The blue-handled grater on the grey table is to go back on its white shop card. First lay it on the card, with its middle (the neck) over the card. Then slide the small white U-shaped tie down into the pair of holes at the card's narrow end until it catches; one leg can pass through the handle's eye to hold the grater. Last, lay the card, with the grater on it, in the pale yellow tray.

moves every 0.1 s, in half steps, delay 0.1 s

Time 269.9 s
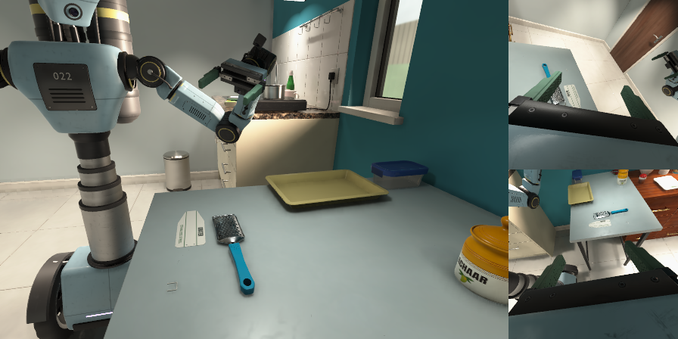C520 R370512368584553515524490403110e278536384 L481510399457537418410472534110e479545487

hold
R500506500 L500506500
R500518500e500518500 L500520500e500518500
R500536500e500536500 L500536500e500536500
R500548500e499546502 L500548500e498546501
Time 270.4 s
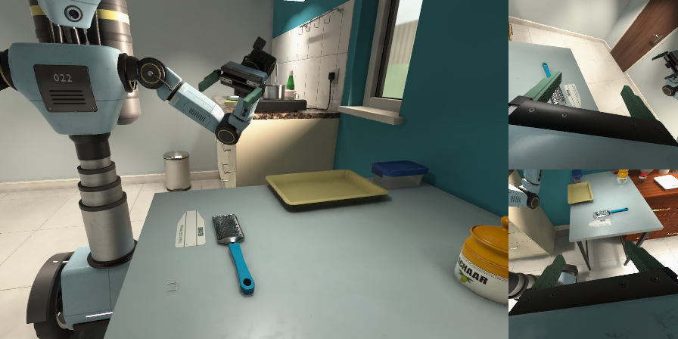C520 R370515368584553515524490403110e277538384 L481513399457537418410472534110e479547487

R500550500e499546502 L500548500e496546501
R500546500e499544502 L500544500e498544501
R500542500e500542500 L500542500e500540500
R500532500e501536496 L500532500e504536499
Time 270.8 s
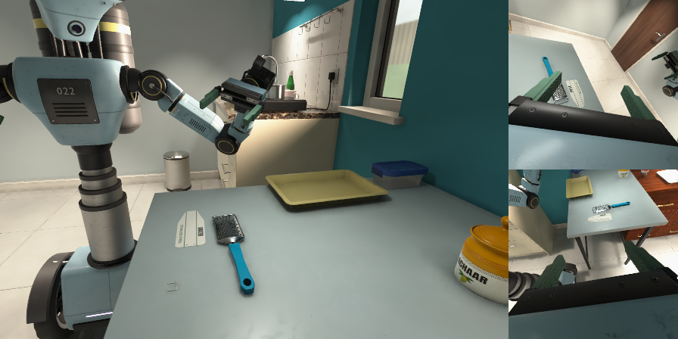C520 R370525368584553515524490403110e277548385 L481523399457537418410472534110e478557487

R500516500e502522493 L500516500e508522498
hold
L500500500
hold
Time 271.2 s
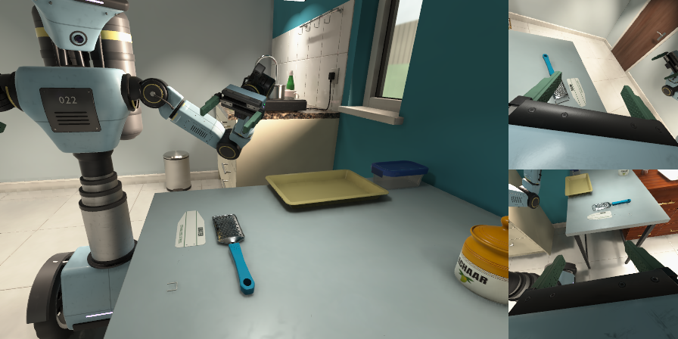C520 R370528368584553515524490403110e278553384 L481526399457537418410472534110e479562487

hold
L500514467508488500460
L497528435518474499460
L496534422522468498460
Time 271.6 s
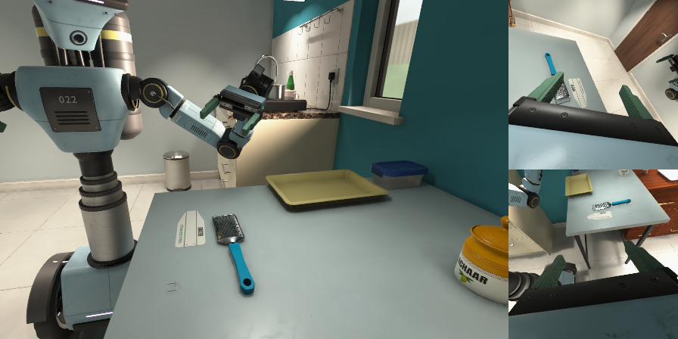C520 R370528368584553515524490403110e277552384 L481528394462541417408471528096e480561486

L499532426520468497460
L500530430518468497460
L500532430518466497472e525456471
L501532432518466497500e523458461
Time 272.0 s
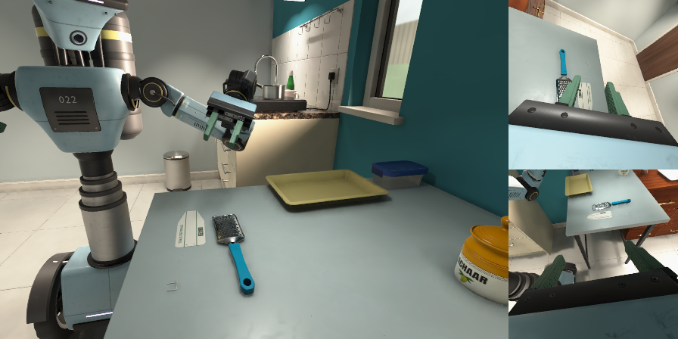C520 R370528368584553515524490403110e277552384 L481536379482554418404471502039e485553484

L500530436516466498500e518462452
L501532442514464498500e507478440
L502532444514464496500e495500427
L500532446514464496500
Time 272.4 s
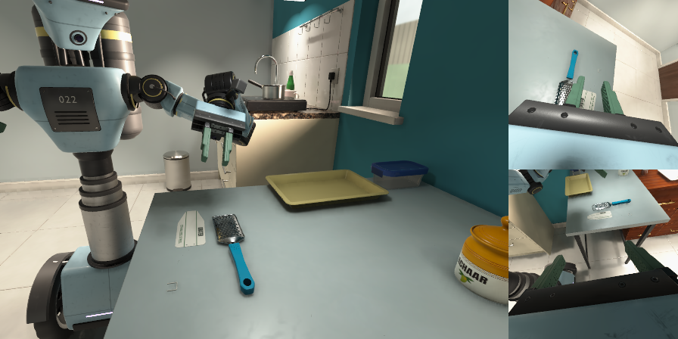C520 R370528368584553515524490403110e277552384 L481543366504563423407474474032e489545474

L499530449514464496500
L498530451511466495500
L499530455509466496500
L497530457509464496500
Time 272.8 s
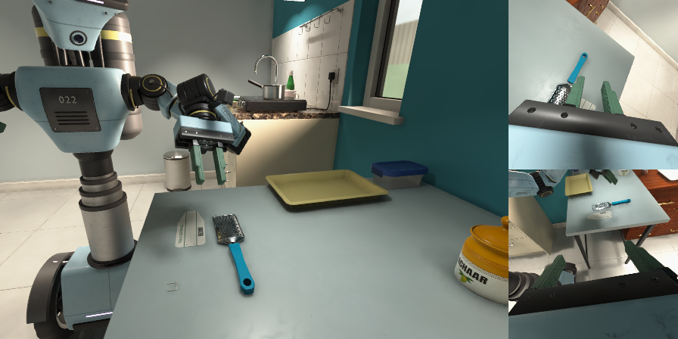C520 R370528368584553515524490403110e278552384 L481550355525570433416480449032e484548456

L496530460509464494500
L492528461509464494500e464500433
L493528465508464492500e467490438
L491528467506464492500e468484442
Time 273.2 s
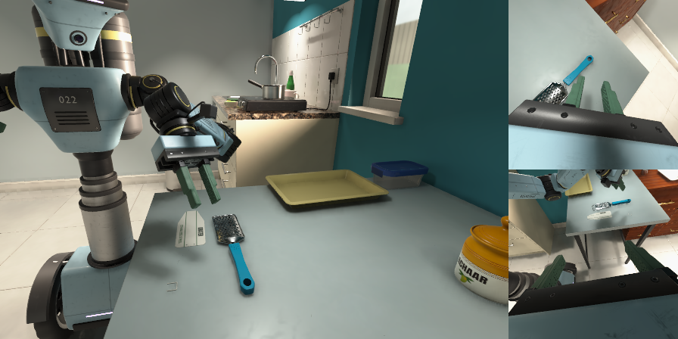C520 R370528368583553515524490403110e277552384 L480556346544572446433487427032e476550440

L488528468504464491500e466482443
L486528469504466491500e466476443
L484528469504466491500e466466443
L484526471503466489500e462460442
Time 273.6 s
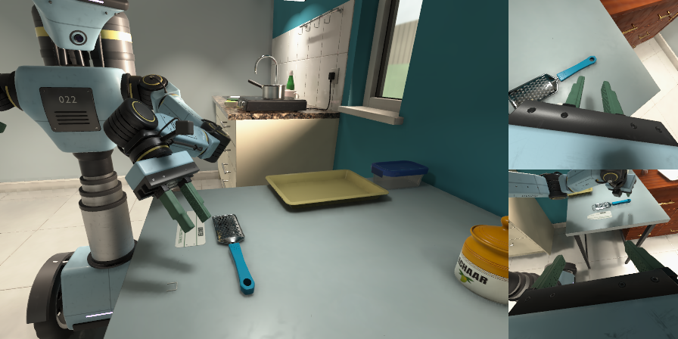C520 R370528368584553515524490403110e277552384 L477562339561570463453494412032e469546428

L481526474503466487500e453462440
L477526475503466487500e438470438
L475526474501466487500e424476437
L473526474500466485500e408478439
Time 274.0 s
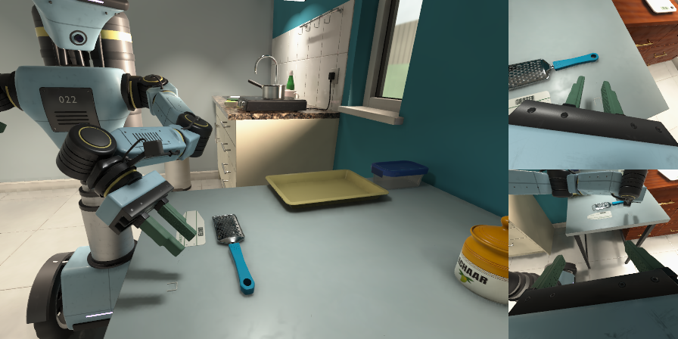C520 R370528368584553515524490403110e277552384 L473568333575564482477499403032e459538415

L474524478500468485500e399476446
L484514488500480492500
L495504497
hold
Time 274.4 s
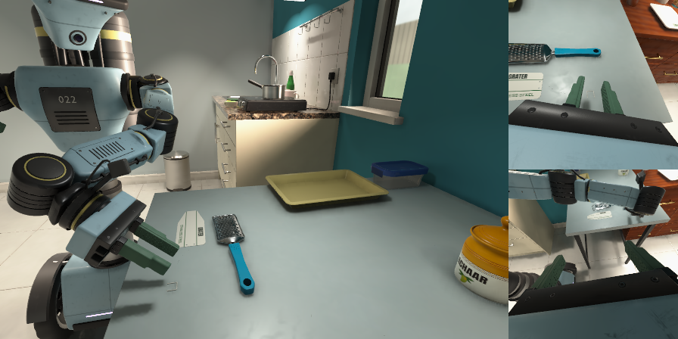C520 R370528368584553515524490403110e278552384 L469572329582557496496500400032e440534404

hold
L502514499501498502500
L506528498501496502497e485498498
L506534498501496504500e481496492
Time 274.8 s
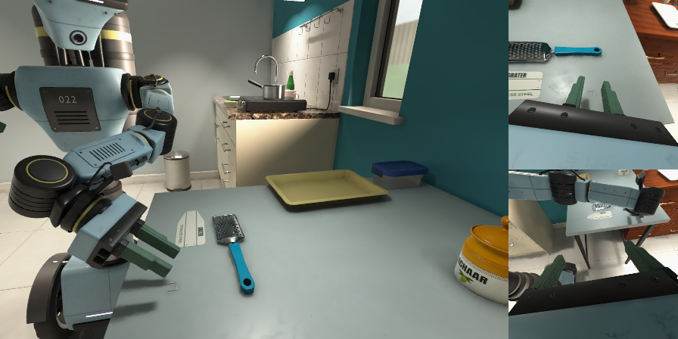C520 R370528368584553515524490403110e277552384 L469574329581558497497500400032e439534404

L505532497e481496492
L503530497499498502500e477498490
L503528497499496502500e471498491
L501524498501498502500e474502494
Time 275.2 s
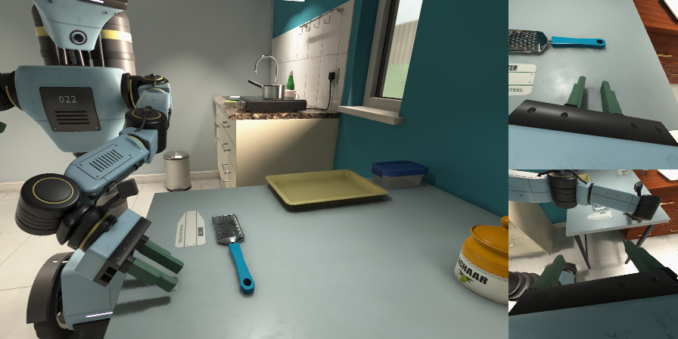C520 R370528368584553515524490403110e277552384 L471581329580559499499500400029e435533402

L500520500e484504496
L500512500
hold
hold
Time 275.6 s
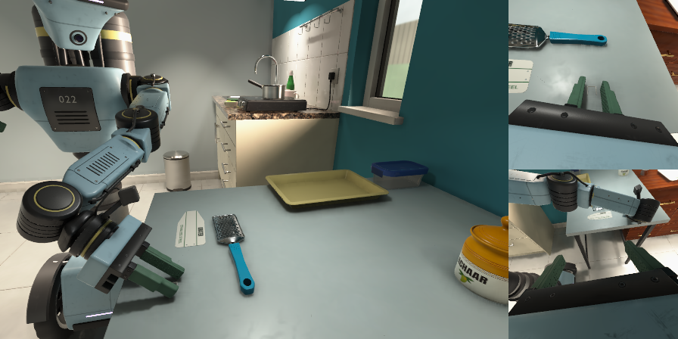C520 R369528369584553515524490403110e277552384 L471583328581559500500500400029e430533401

hold
L498508501
L496504501501500504496
hold
L497504503501500502496
